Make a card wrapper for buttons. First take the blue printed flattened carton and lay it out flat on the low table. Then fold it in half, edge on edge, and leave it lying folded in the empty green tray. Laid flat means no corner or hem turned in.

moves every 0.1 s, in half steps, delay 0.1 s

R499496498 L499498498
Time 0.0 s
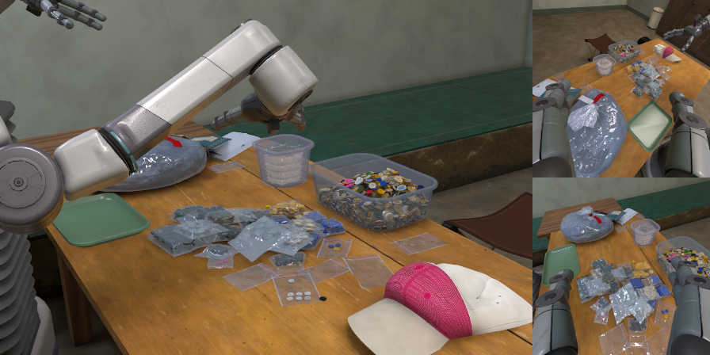C520 R493583547481548586598502520126t500425646i512574647m488574647e420576455 L395550649584549476479489403126t500575645i512426647m488426647e294576605

L508510509499492503500
L527528525496478508500
R497498499 L538538534494468512500
L542542539495466513500
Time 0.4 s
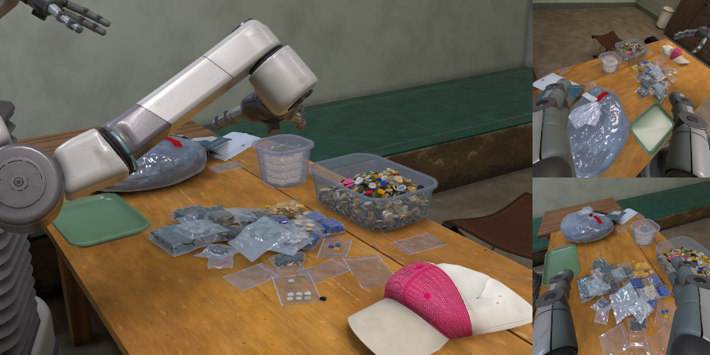C520 R493583547481548586598503520126t500425646i512574647m488574647e420576455 L399555652584552484490486401126t500575645i512426647m488426647e294576606

L541542538495466513500
L541542538495466513500
L541544538495466513500
L541542538495466513500e528518541
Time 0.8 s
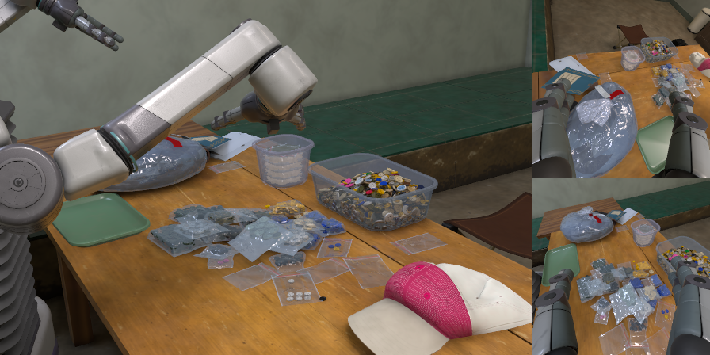C520 R493583547481548586598503520126t500425646i512574647m488574647e420576455 L408565661580560502516482403126t500575645i512426647m488426647e296577611

L542542539495466513500e536522545
L542542539495466513500e541522549
L542542539495466513500e547522550
L541542538495466513500e554522550
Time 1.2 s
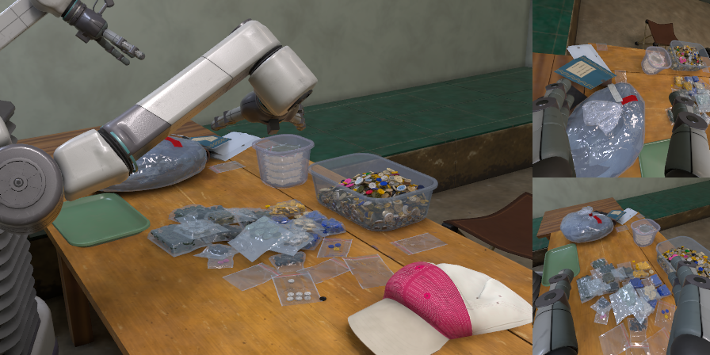C520 R493584547481548586598503520126t500425646i512574647m488574647e420576455 L417575670571568518541481411126t500575645i512426647m488426647e302581619

L543542538495466513500e560522548
L543542538495466513500e568522545
L543542538495466513500e571520543
L541542538495466513500e573518539
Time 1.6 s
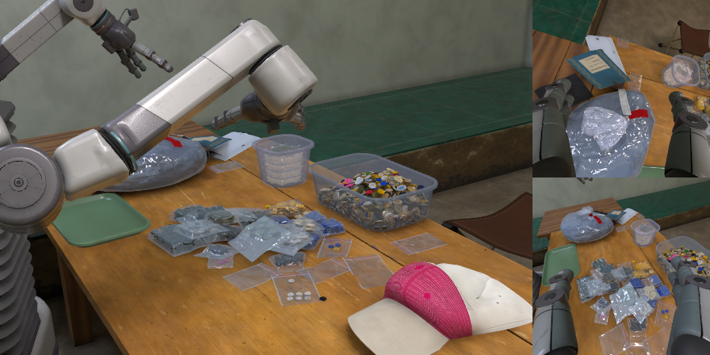C520 R493583547481548586598503520126t500425646i512574647m488574647e420576455 L427585679557576531564483425126t500575645i512426647m488426647e314585628

L543542538495466513500e567506551
L545542540495466513500e559490571
L542540539495468513500e553476583
L543542538495468513500e556470585
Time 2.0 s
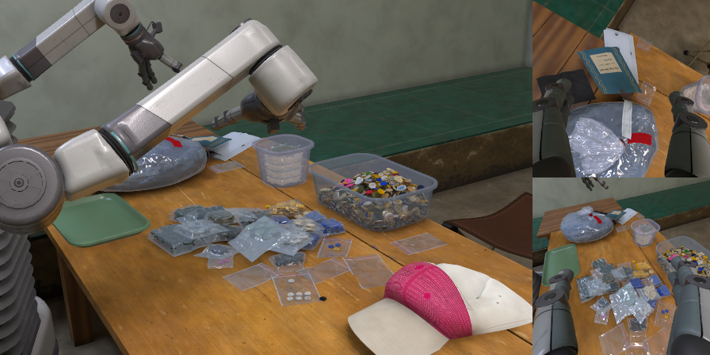C520 R493583547481548586598503520126t500425646i512574647m488574647e420576455 L436595688540582540582487444126t500575645i512426647m488426647e327587639

L543542538495468513500e564466578
L543542538495466513500e569464571
L543540538494466512500e576464564
L543542541494468512500e581464553
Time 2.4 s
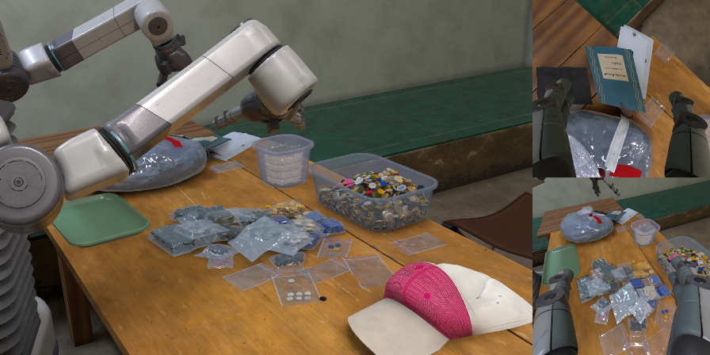C520 R493583547481548586598503520126t500425646i512574647m488574647e420576455 L445605696521587545594495466126t500575645i512426647m488426647e340579656

L543542541494468512500e587464542
L545540540494466512500e593464533
L531528527496476508500e573476518
R499498498 L511510512498490504500e535490505
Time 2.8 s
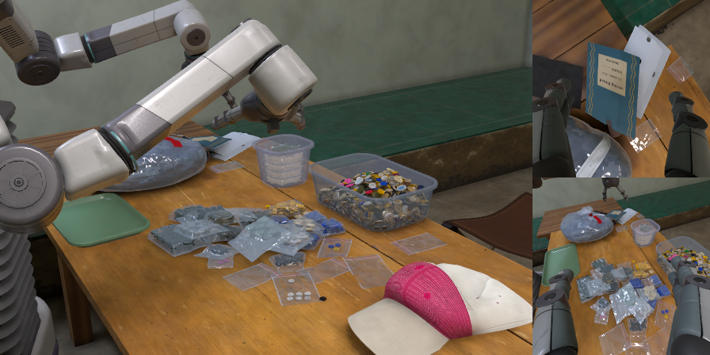C520 R493584547481548586598503520126t500425646i512574647m488574647e420576455 L454615705501590543599503490126t500575645i512426647m488426647e358572666

hold
hold
hold
hold
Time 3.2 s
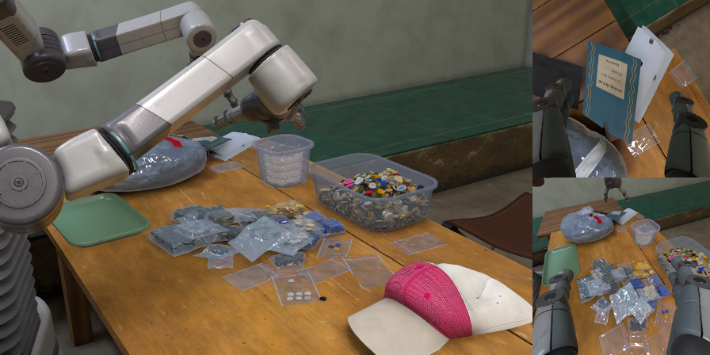C520 R493583547481548586598503520126t500425646i512574647m488574647e420576455 L455616706499591542600504493126t500575645i512426647m488426647e361570667

hold
L499492496
hold
hold
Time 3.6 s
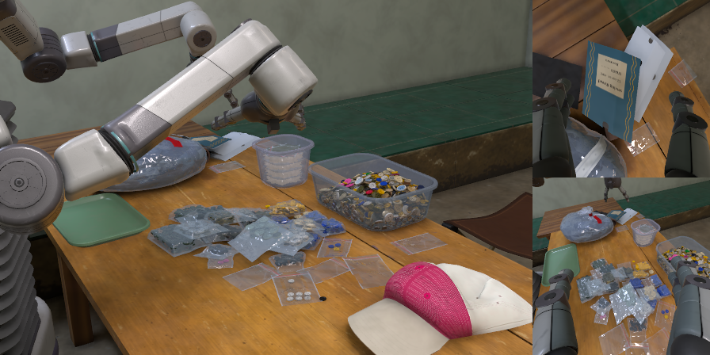C520 R493583547481548586598503520126t500425646i512574647m488574647e420576455 L455616705500591542600504492126t500575645i512426647m488426647e361570667

hold
L485526493e490494507
L474556487e475484517
L468568488e473480521
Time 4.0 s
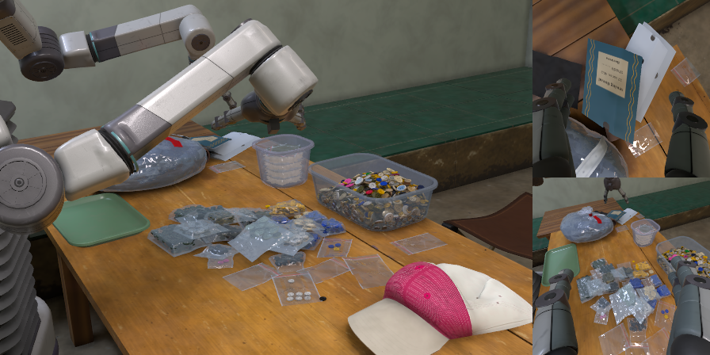C520 R493583547481548586598503520126t500425646i512574647m488574647e420576455 L453620705499591542600504492126t500575645i512426647m488426647e360570667

L472566491500502500500e480480521
L480554499e494482516
L487544506t500497500i500503500m500503500e505486511
L496534512t500492500i500509500m500509500e513488508
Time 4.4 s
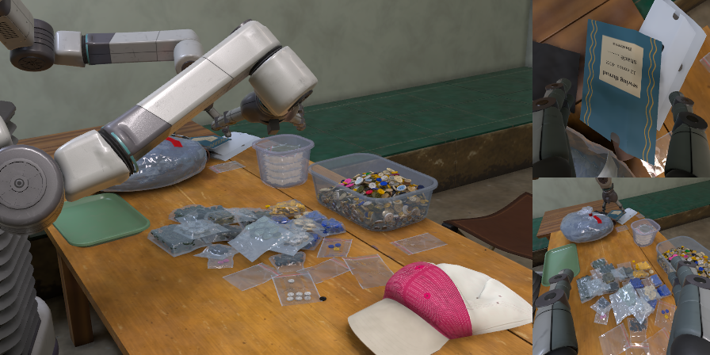C520 R493584547481548586598503520126t500425646i512574647m488574647e420577455 L448634704500590543600504491126t500575645i512426647m488426647e355565672

L497534514t500488500i500512500m500512500e516490506
L500518510t500489500i500511500m500511500e514496503
L499502503t500491500i500504500m500504500
Lt500494500i500504499m500501500
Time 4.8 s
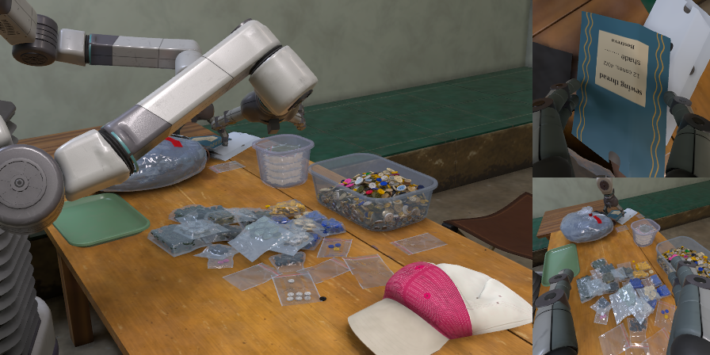C520 R493584547481548586598503520126t500425646i512574647m488574647e420576455 L448640706500591543600504492111t500565645i512439647m488435646e356562674

Lt500501501i500501500m500504501
Lt500498502i500505501m500508502
Lt500492502i500508501m500513502
hold
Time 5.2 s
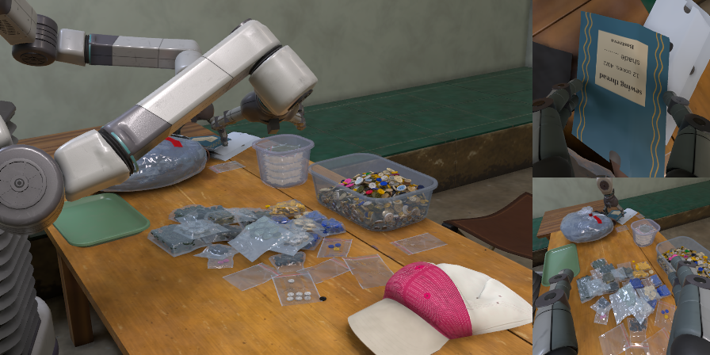C520 R493583547481548586598503520126t500425646i512574647m488574647e420577455 L448640706500591542600504491109t500565646i512442647m488436646e356562674

Lt500491501m500511501
Lt500493500i500504500m500509500
Lt500493500i500504500
Lt500493500i500505500m500508500
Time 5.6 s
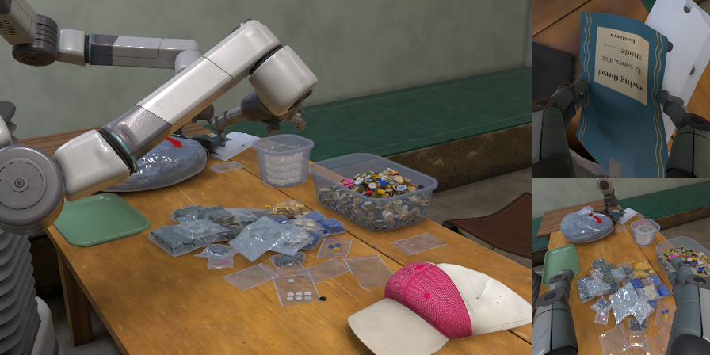C520 R493583547481548586598503520126t500425646i512574647m488574647e420577455 L448640706500591542600504491095t500558647i512449647m488444647e356562674

hold
Lt500496500
hold
Lt500498499i500501499
Lm500504500
L498494501t500498500
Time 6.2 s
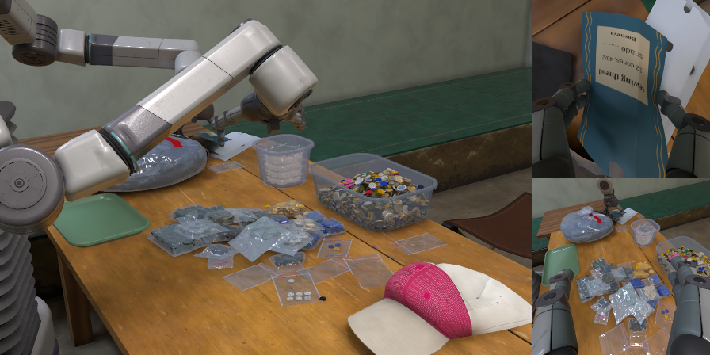C520 R493583547481548586598503520126t500425646i512574647m488574647e420577455 L448640706500591542600504491091t500556646i512451647m488446647e356562674

hold
hold
hold
L499464498e503476515
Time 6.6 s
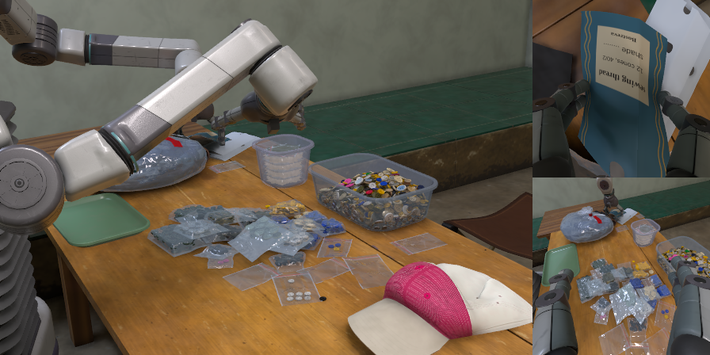C520 R493583547481548586598503520126t500425646i512574647m488574647e420577455 L448640707500591542600504491092t500558645i512451646m488446646e356562674

L497434499e499458527
L498418501
L496426498
L499422498
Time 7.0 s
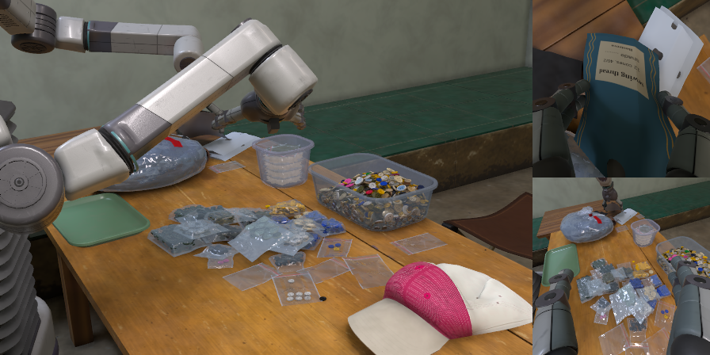C520 R493583547481548586598503520126t500425646i512574647m488574647e420576455 L448629707500590543600504491092t500558645i512451646m488446646e355555679

L499428498
L499454498t500497500
hold
L499496498
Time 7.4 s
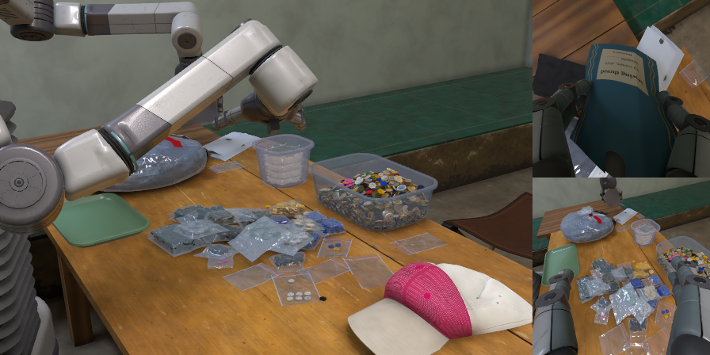C520 R493583547481548586598503520126t500425646i512574647m488574647e420576455 L448616707500590543600504491092t500558645i512451646m488446646e354549682

hold
R498496494501498497500 L500492493502502499500
R494500477500492486500 L502482457502516499500
R490506458496486473500 L506470421501530497500
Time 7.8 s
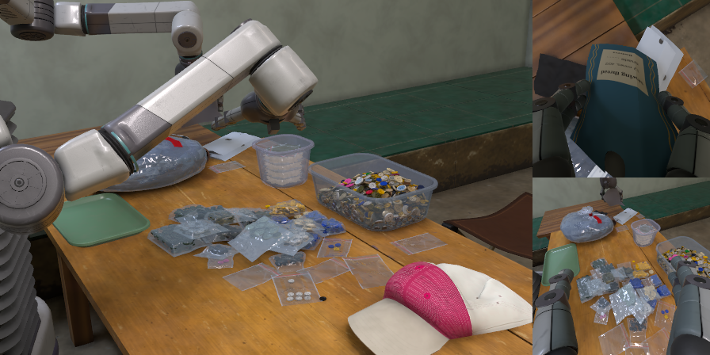C520 R493584547481548585598502520126t500425646i512574647m488574647e420576455 L448616706500590543600504491092t500558645i512451646m488446646e354549682

R485508447494482467500 L508464399501538497500
R487508446496482466500 L509464397501540497500e496500501
R488510448496480466500 L509466401501538497500
R486510449496480466500 L509466401499538498500
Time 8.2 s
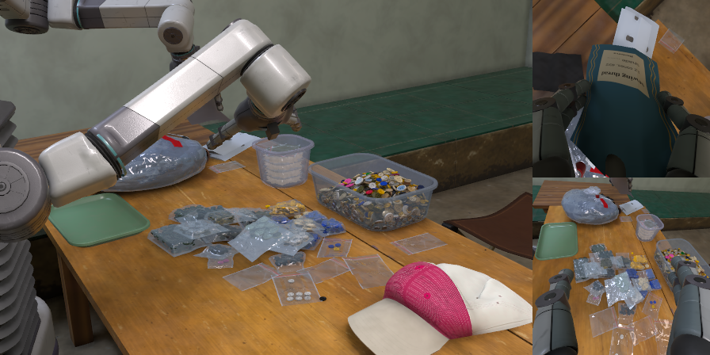C520 R491586537483555582593482532126t500425646i512574647m488574647e417576447 L450610687513590542594502466092t500558645i512451646m488446646e351546684

R488508448496480466500 L511462400499540498500
R486508449496482466500 L509464401501538497500
R486508449494482467500 L509468401501538497500
R487510446494482467500 L509470397501540497500
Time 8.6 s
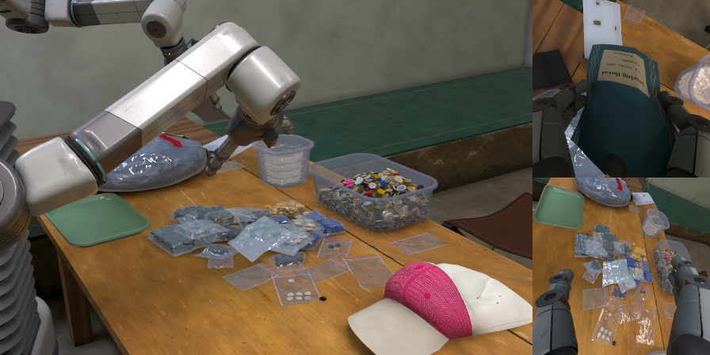C520 R489588527486561578580461545126t500425646i512574647m488574647e412575439 L453603666525590536581501441092t500558645i512451646m488446646e352546684

R488508448497482468500 L508474402501538497500
R486510449497480468500 L505478402500538500500
R486508449494480467500 L503482403500538500500
R486508449494480467500 L502486401499538498500
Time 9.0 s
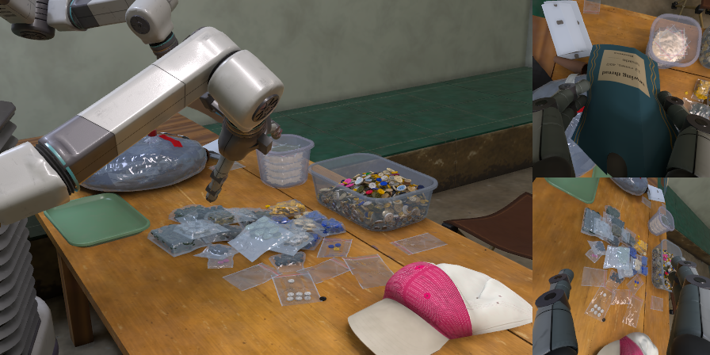C520 R486591515491567574561445557126t500425646i512574647m488574647e406573431 L455598644536589528561501420092t500558645i512451646m488446646e356550682

R486508449494480467500 L502488401499540498500e526538475
R487510446494480467500 L500492402499540498500
R487510446493478469500 L498496402499538498500
R486510449492478471500 L498500402499538498500
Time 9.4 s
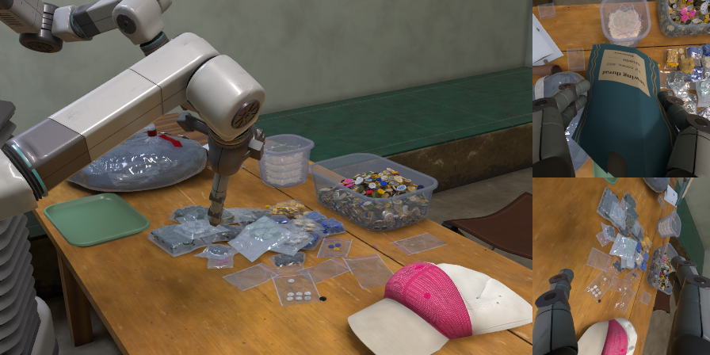C520 R484593504497571570537436567126t500425646i512574647m488574647e399570423 L456596623543589516535500406092t500558645i512451646m488446646e362556677

R486510449492476471500 L497502400499540498500
R486510449491476472500 L496504403499538498500
R486508449491476472500 L493506402499540498500
R487508450489474474500 L493508402500540500500
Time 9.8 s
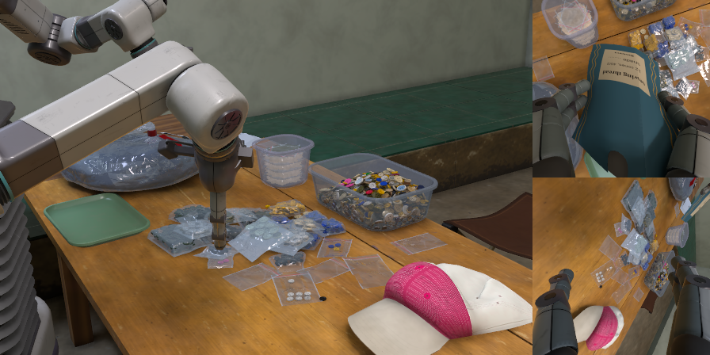C520 R481596493501576566511435575126t500425646i512574647m488574647e392566416 L455597601547588503507500400092t500558645i512451646m488446646e369563671

R487508450489474474500 L493512405500538500500
R486508449487474475500 L493514405500538500500e532534456
R485508450487474475500 L492516404499538498500
R486508449487474475500 L489518400499540498500
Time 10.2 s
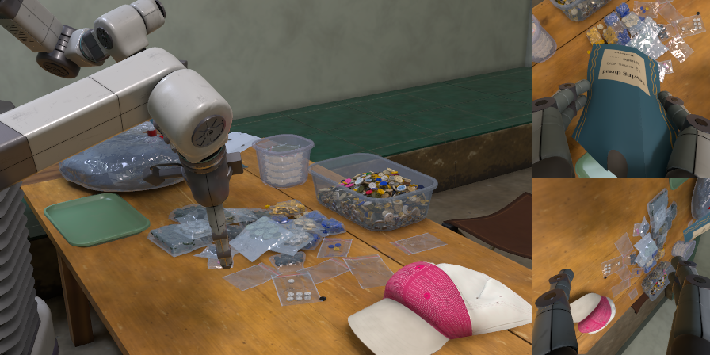C520 R479599482505580560484442580126t500425646i512574647m488574647e386562411 L454599581546588490478500402092t500558645i512451646m488446646e376569663

R486508449489474474500 L489520403500540500500
R486508451487474475500 L490520405500538500500
R486508451486474473500 L490520405497538499500
R486508451487476475500e470492492 L491520406497538499500
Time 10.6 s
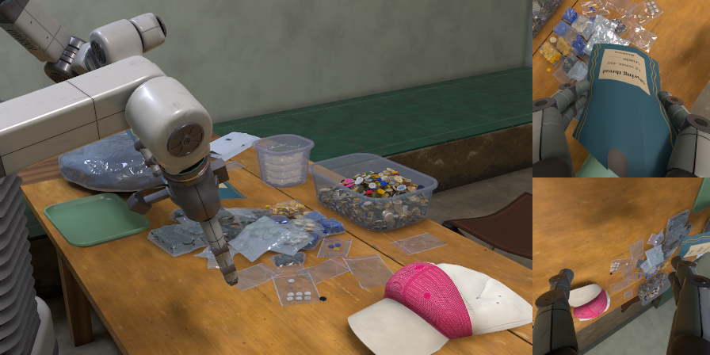C520 R476602471509584554458455578126t500425646i512574647m488574647e379557406 L452604559541588477451501413092t500558645i512451646m488446646e384574653

R487508453487474475500 L489520403500540500500
R489508459486472476500 L489520403500538500500e536516439
R490504465487472477500 L490520405498538501500e532514437
R489502471485472479500 L490522405497540499500e533510436
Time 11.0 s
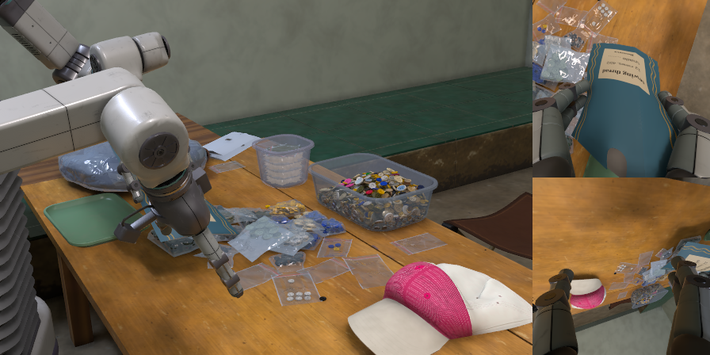C520 R474604460515586548436472572126t500425646i512574647m488574647e372555404 L450609538533588467428500430092t500558645i512451646m488446646e392577641

R491502477484472480500 L489530408499538498500e532506437
R494502480484472480500 L490540415500536500500e526506439
R493500483485472481500 L491546441500526500500
R493500486483472483500 L492552467499516498500
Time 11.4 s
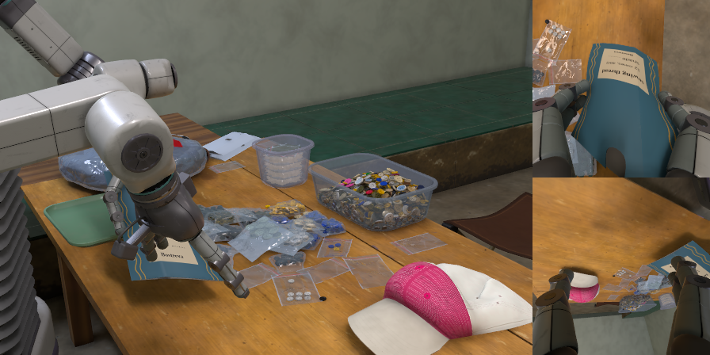C520 R473605455519589542419490558126t500425646i512574647m488574647e368553403 L448616517522588459412500453092t500558645i512451646m488446646e398579627

R495498489482472481500 L492554488497510499500
R495498493483470483500 L494552502
R495498496481470484500 L493554507
R496498498481472484500 L494554509
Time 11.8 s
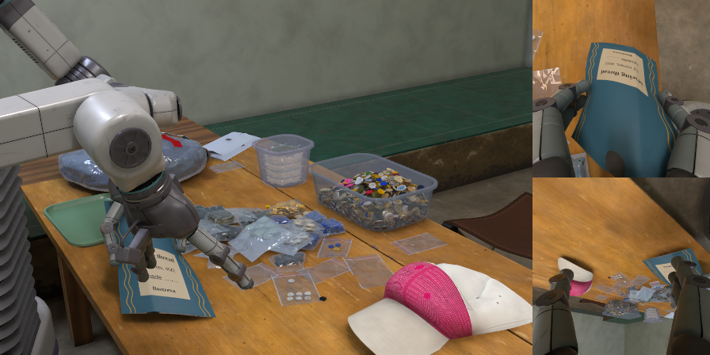C520 R472606452523591535408508539126t500425646i512574647m488574647e366551402 L446628513518588456408500461092t500558645i512451646m488446646e397581625

R497498499481472484500 L495554513
R497496499480470485500 L495550513e482510498
R498496501480470485500 L496530508502500499500e488508496
R497496502483472485500
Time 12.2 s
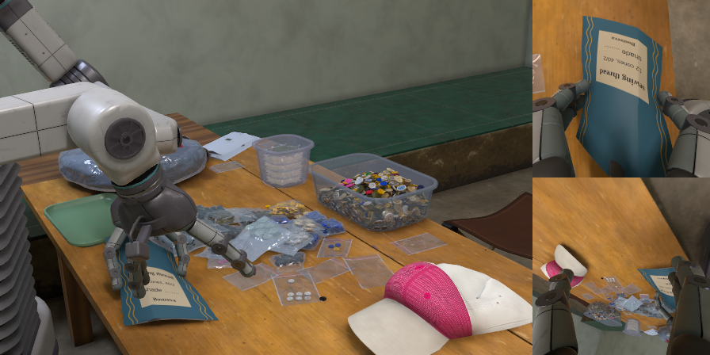C520 R472606451527592527404523516126t500425646i512574647m488574647e366547400 L445640515518588456408500461093t500558645i512451646m488446646e393583625

R497496502489484491500
hold
hold
hold
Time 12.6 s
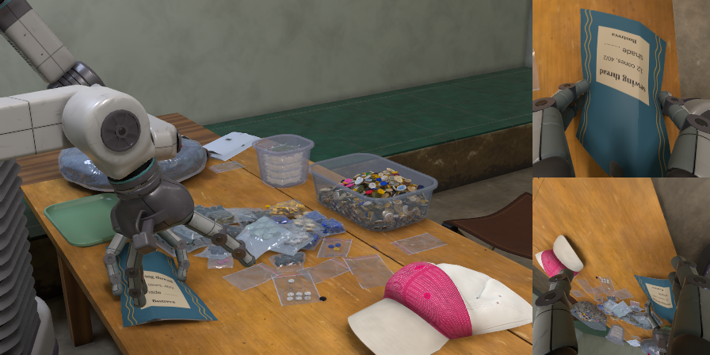C520 R472606451530593523405531501126t500425646i512574647m488574647e365546399 L445642515518588457408500461093t500558645i512451646m488446646e392583625

hold
hold
R496494501
R496492501
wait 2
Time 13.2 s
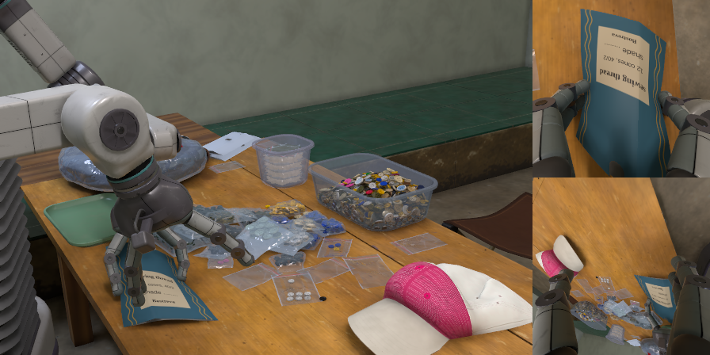C520 R471606451530593523405531502126t500425646i512574647m488574647e365546399 L445642515518588457408500461093t500558645i512451646m488446646e392583625

hold
R498496501493488493500 Lt500498501i500499501m500503501
R497496502484474487500 L498498501t500505502i500490502m500494502
R497496502480470485500 Lt500513501i500481501m500485501
R497498502480470485500 Lt500512501i500481501m500484500
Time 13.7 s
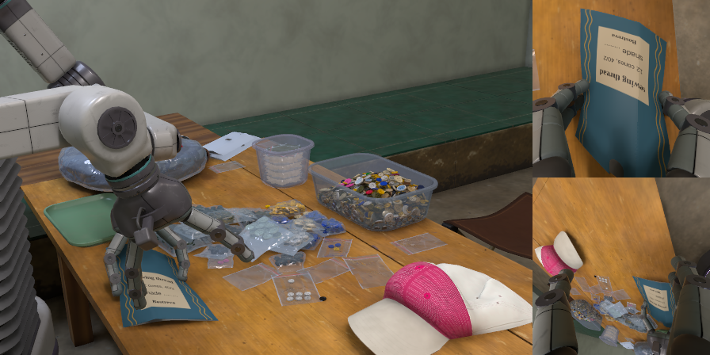C520 R471606451532592520407535491126t500425646i512574647m488574647e365545399 L445642515518588457408500461099t500561646i512448647m488442647e392583625

R498496501481470484500 Lt500508500i500485499m500488499
R496496501483474485500 L499492503t500505499i500491499m500494499
R496496501489484491500 L497464509i500496499m500499500
L493434517
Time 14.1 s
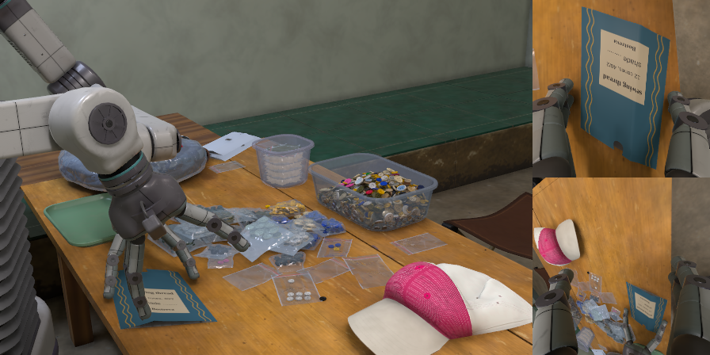C520 R471606451539591515415542467126t500425646i512574647m488574647e363542398 L445642515518588457408500461126t500574646i512427647m488425646e392583625

L490420521
L489420522
L490418521
L489424520e509488516
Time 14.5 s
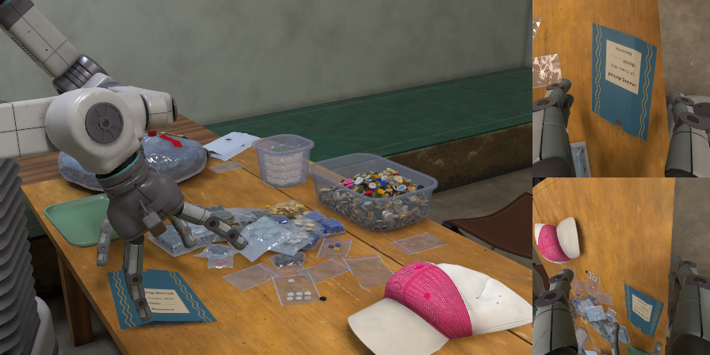C520 R471606451540591514417542464126t500425646i512574647m488574647e363542398 L443627519519588457408500461126t500576645i512426647m488426647e394580631

L494452512
R498496501 L496482505
hold
hold
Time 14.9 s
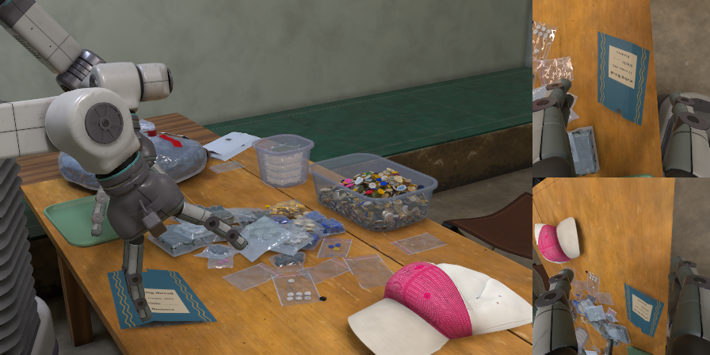C520 R471606451540591514417542464126t500425646i512574647m488574647e363542398 L442617522518588457408500461126t500576645i512426647m488426647e396579634

L494476541497490499500
R498496501 L487454580496480501500
L483446599496476501500
L484448596496478501500e454478578
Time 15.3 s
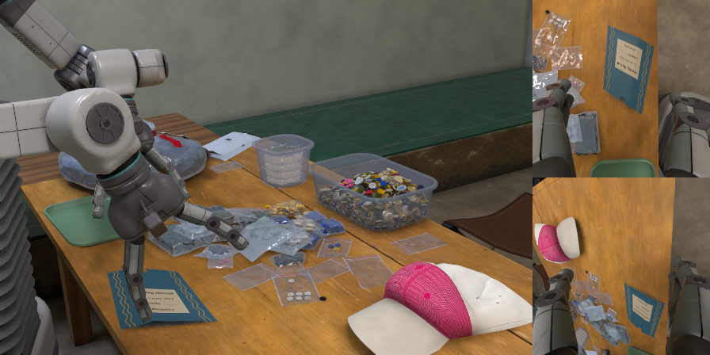C520 R471606451540591514417542464126t500425646i512574647m488574647e363542398 L441611533522587457412499453126t500576645i512426647m488426647e392577641

L483450599497478499500e449472577
L483456599498478501500
L483460602497478502500
R496498505t500503500i500498500m500498500 L485466605496478501500
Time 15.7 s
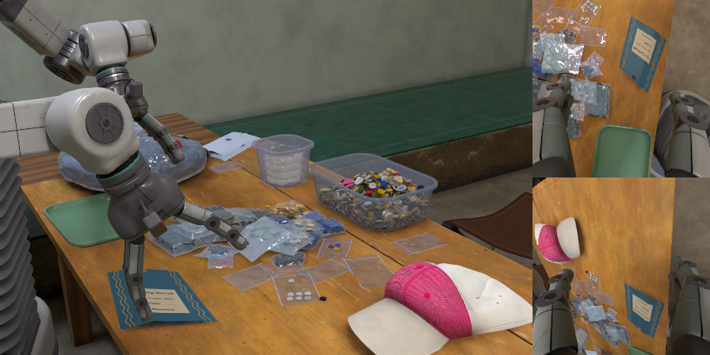C520 R471606451540591514417542464126t500425646i512574647m488574647e363542398 L438601554529587459421498438126t500576645i512426647m488426647e382571659

R488504528497500507500t500505500i500495500m500495500e528492495 L484470606497480499500
R478512552495500511500 L484474606497480499500
R473514563495500513500t500504500i500496500m500496500 L485478608497482499500
R470518565495500513500t500501500i500501500m500501500 L483482609497482499500
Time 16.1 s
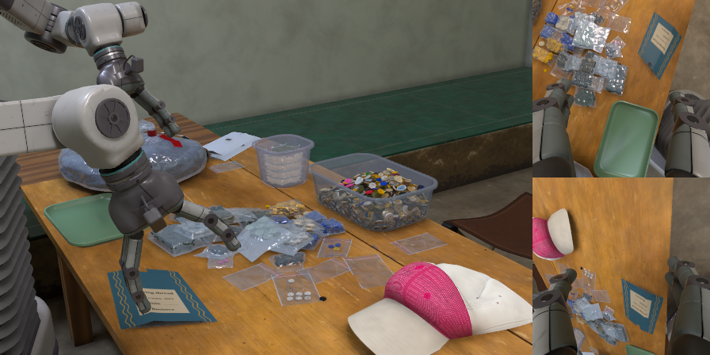C520 R468608459535593513415537463121t500430646i512569647m488569647e368541397 L435595577535585462431496427126t500576645i512426647m488426647e366556676

R470516562495500513500t500507502i500495501m500495501e564500504 L483484609498482501500
R471516559495500513500t500500499i500498500m500498500e542550522 L485488608498482501500
R471518564496500515500t500503501i500497501m500497501 L484490606497484499500
R472516565497500514500t500512502i500491502m500491502 L485488608497484499500
